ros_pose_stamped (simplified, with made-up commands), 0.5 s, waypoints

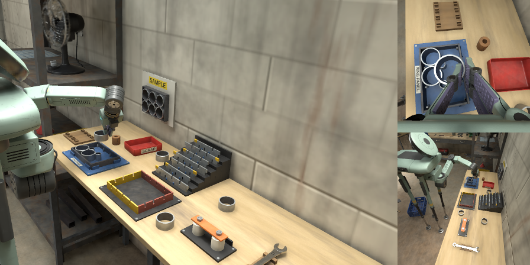R 621 261 122, 16 58 -80, 98 -17 8, 5. Camera -44 -997 697, 65 67 -37, 74 -67 7
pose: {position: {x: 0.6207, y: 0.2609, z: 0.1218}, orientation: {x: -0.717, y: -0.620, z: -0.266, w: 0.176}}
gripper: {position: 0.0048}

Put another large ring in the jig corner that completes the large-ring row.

pose: {position: {x: 0.5607, y: 0.2057, z: 0.0814}, orientation: {x: -0.700, y: -0.642, z: -0.255, w: 0.182}}
gripper: {position: 0.0000}
